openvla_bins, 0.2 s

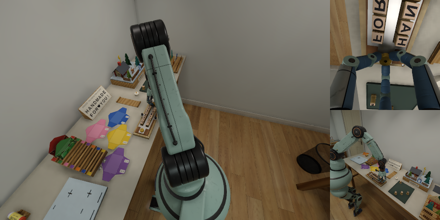R -76 -50 923, 0 63 78, -78 -49 39, 18, tips 0 -16 146, 15 8 146, -14 10 146. Base. Head -73 51. Camera 728, 0 -64 -77

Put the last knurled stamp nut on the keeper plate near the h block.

127 128 128 128 179 190 6 128 128 128 128 128 128 128 128 128 128 128 128 128 128
